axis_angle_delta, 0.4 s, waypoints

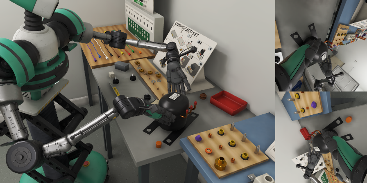R 584 -5 967, 32 94 14, 37 1 -93, 33, tips 55 104 75, 27 143 97, 5 160 93, -22 151 89, -40 123 85. L 611 111 974, -2 -99 16, -34 16 93, 34, tips 55 -104 74, 27 -144 96, 5 -162 90, -24 -150 89, -40 -124 84. Base. Camera 667 -754 1485, -21 81 -55, 97 25 -1

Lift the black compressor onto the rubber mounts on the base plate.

right position: -0.4 1.6 3.6; rotation: 0.92 -0.24 0.30 6.8; gripper: 1.8; thumb: 0.0 0.1 0.0; index: 0.0 0.0 0.1; middle: -1.0 -2.3 2.4; ring: 0.7 -2.1 2.2; little: 0.0 0.0 0.0
left position: -0.6 -1.3 3.2; rotation: -0.93 0.15 -0.34 4.9; gripper: 2.0; thumb: 0.1 0.0 0.0; index: 0.0 0.1 0.1; middle: -0.8 2.3 2.5; ring: 0.4 0.9 1.2; little: 0.0 0.1 0.1
base: 0.0 0.0 0.0
